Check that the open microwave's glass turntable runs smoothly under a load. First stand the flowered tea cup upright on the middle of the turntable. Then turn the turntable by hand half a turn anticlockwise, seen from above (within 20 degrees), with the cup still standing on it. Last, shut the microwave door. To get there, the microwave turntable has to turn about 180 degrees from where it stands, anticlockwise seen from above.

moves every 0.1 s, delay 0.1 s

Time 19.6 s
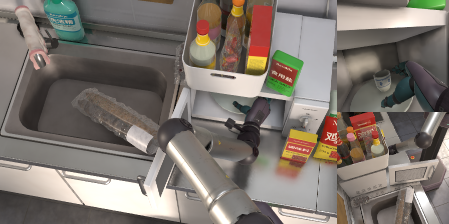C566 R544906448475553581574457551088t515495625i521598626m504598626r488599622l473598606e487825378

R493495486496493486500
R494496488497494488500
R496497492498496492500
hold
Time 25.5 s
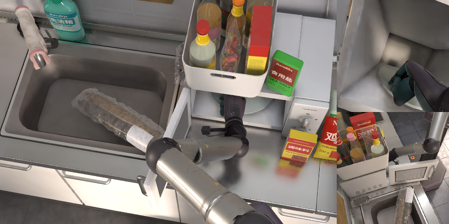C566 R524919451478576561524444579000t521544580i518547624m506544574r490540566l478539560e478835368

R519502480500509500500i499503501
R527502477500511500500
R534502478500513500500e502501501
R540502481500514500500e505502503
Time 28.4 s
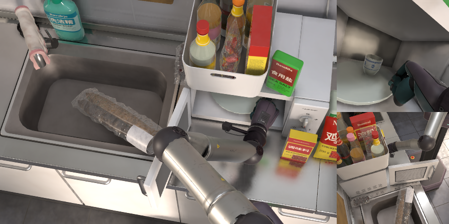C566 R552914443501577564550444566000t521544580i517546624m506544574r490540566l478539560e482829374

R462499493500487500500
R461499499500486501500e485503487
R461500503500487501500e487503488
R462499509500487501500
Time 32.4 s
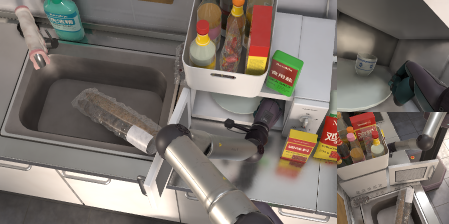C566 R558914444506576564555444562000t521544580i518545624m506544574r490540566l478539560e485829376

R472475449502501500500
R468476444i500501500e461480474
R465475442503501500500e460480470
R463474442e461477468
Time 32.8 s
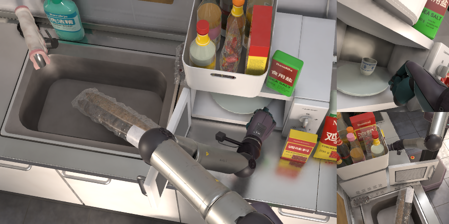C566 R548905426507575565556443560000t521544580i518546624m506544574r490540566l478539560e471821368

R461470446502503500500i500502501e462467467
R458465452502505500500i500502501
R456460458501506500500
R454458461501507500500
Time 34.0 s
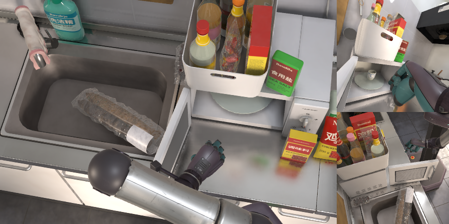C566 R508869389521573565566440545000t521544580i518547624m506544574r490540566l478539560e455769337

R447461477501510500500
R441466491501511500500
R435472504501512499500
R432477513502513499500
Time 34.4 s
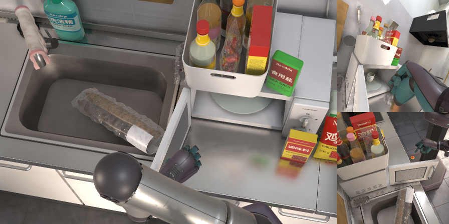C566 R491857382527572564570440538000t521544580i518547624m506544574r490540566l478539560e461752329

R431487516501513499500
R431497518501513500500
R433510518501512500500
R437521517500511501500
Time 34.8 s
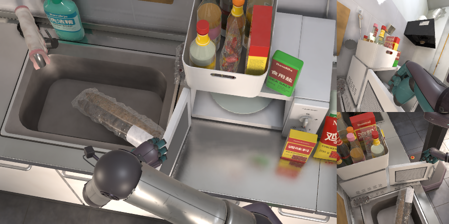C566 R469853387537571560574438526000t521544580i518547624m506544574r490540566l478539560e461753330

R454535513500509501500
R474547507e478555510
R492552502e481551505
R502551499
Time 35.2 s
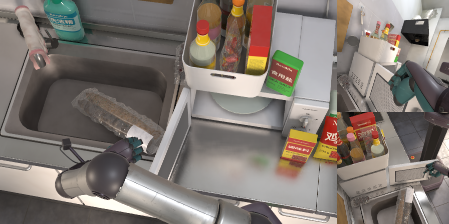C566 R454864391543571556577438519000t521544580i518547624m506544574r490540566l478539560e454768334

R504538498
hold
hold
R502502500
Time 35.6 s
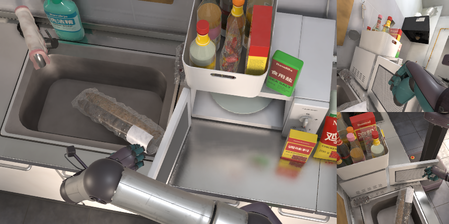C566 R455875391543571557577439519000t521544580i518547624m506544574r490540566l478539560e450780335

hold
hold
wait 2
R513499495
R525499490
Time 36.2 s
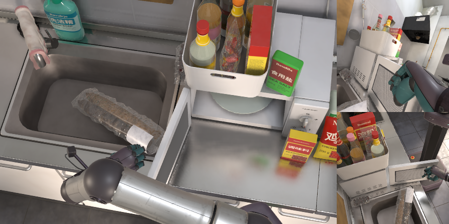C566 R456876390543571557577439519000t521544580i518547624m506544574r490540566l478539560e450780335

R534499484500499500500
R538500482500498500500
R545500480
R553501480500497500500
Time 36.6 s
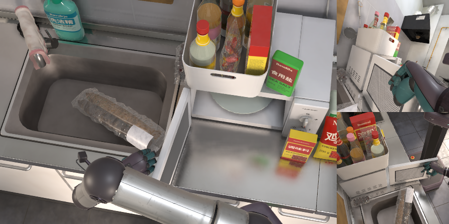C566 R465876386542571557576439520000t521544580i518547624m506544574r490540566l478539560e451776335

R562500482500497500500e502487493
R569501485500496500500
R574500492500496500500
R577501498500497500500
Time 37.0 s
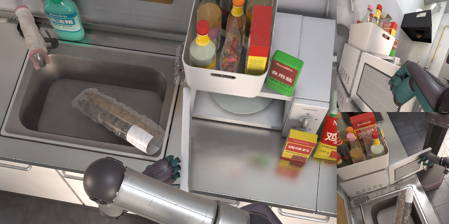C566 R483877381539571559576439523000t521544580i518547624m506544574r490540566l478539560e452772333

R578500508500497500500
R576501515500497500500
R572501522500496500500
R567501527500496500500
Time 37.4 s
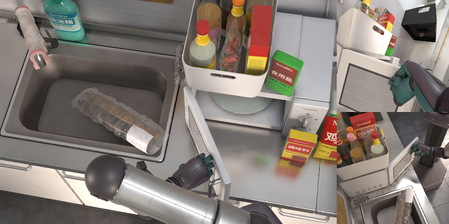C566 R510877384537570561574439526000t521544580i518547624m506543574r490540566l478539560e452775337

R561501532500496500500e501523520
R555500535500496500500e502524520
R547501537499496500500e504524521
R541500539
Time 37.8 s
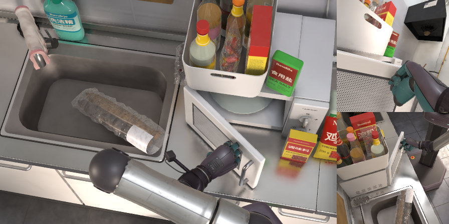C566 R528878395534570562573439530000t521544580i518547624m506543574r490540566l478539560e453782343

R534500539500497500500i499501500
R529501538500497500500
R523501534
R519501531500497500500
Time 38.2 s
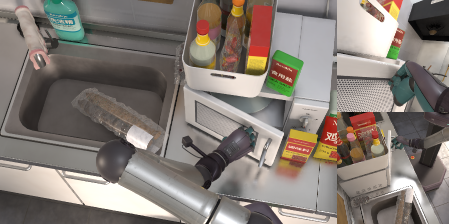C566 R537878407532571563572439532000t521544580i518545624m506544574r490540566l478539560e456788351

R515500527
R512500524500498500500
R510500521
R508500518500499500500
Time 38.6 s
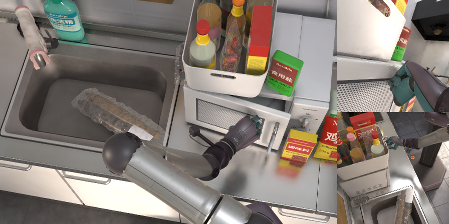C566 R541878414531571564572439534000t521544580i518545623m506543574r490540566l478539560e458789354

R507500516i499504501
R505500513500499500500
R504500509i499505502
hold
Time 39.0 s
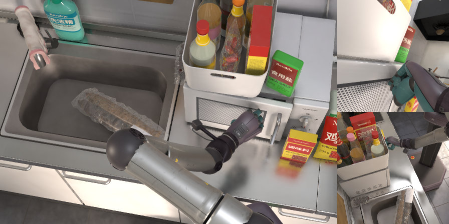C566 R543878420530571564571439534000t521544580i518546624m506544574r490540566l478539560e460790358

hold
Ri500501500
hold
hold
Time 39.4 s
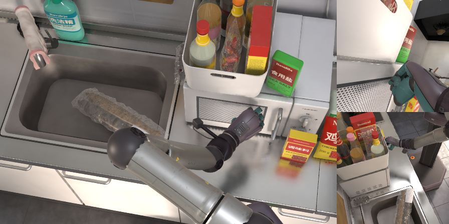C566 R543878420530571564571439534000t521544580i517547624m506544574r490540566l478539560e460790358

R496497486i500502501
R491493472i500502501
R486489456e484488472
R483487447
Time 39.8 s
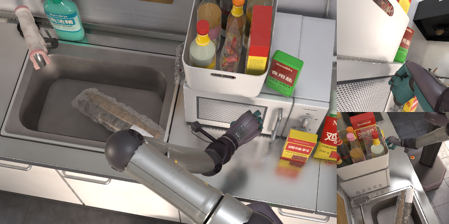C566 R541877416530571564571439534000t521544580i518547624m506544574r490540566l478539560e459789356

R482487444
R482487445
R484488450
R486489457
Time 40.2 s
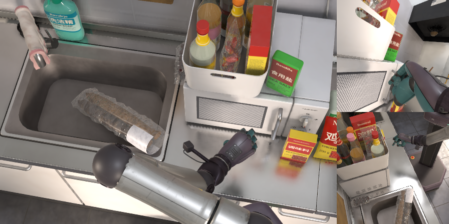C566 R535873398530571564571439534000t521544580i518548625m506544574r490540566l478539560e453784345

R491493470
hold
hold
hold
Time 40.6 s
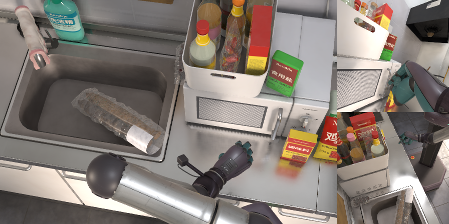C566 R532871389530571564571439534000t521544580i518548625m506544574r490540566l478539560e451780338

hold
hold
Rt500500508i499509502m500500504r500500501
Rt498492529i499525504m499503520r500498513l500498505
Rt496468542i501544502m498525542r499507537l500500526
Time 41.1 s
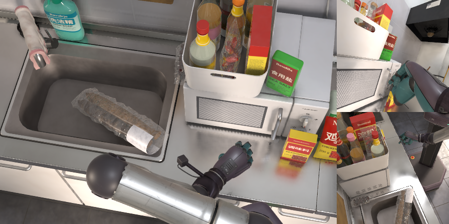C566 R532871389530571564571439534000t521544586i517551626m506543578r490540567l478539560e451780338

Rt495450532i503544499m498548543r497544552l497525546
Rt497456513i502535495m499556526r498561540l493560536
Rt498473500i503521495m500533509r499550515l494561513
Rm500518500l498535497
